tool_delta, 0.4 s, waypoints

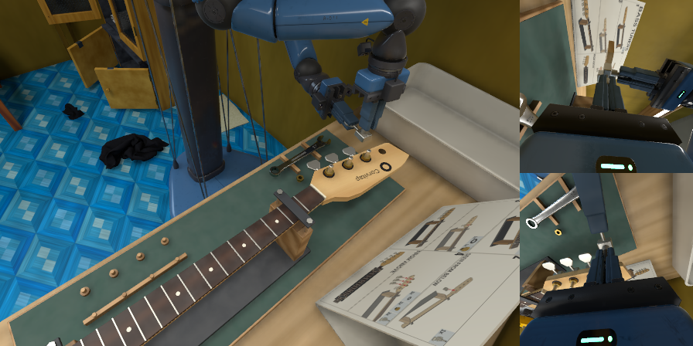R 268 433 499, 6 99 -14, 92 0 39, 7. L 247 470 540, 37 0 -93, 0 -100 0, 4. Base. Camera 605, 4 78 62, 100 -6 0

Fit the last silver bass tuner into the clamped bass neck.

R500500500500500500523 L500500500500500500496 B500500500
